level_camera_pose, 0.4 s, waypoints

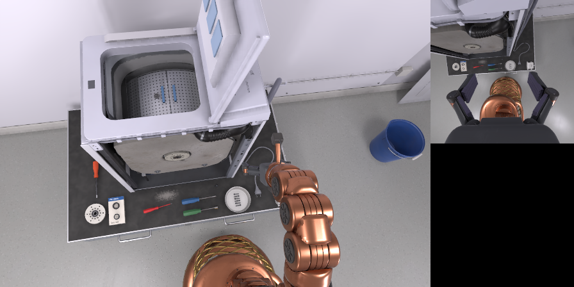R 200 817 233, -9 88 46, 99 4 13, 96. Camera 2045, 7 94 34, 100 -8 0
R550704308491588546599504513096

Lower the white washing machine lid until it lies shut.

R543680318485559580599509512096
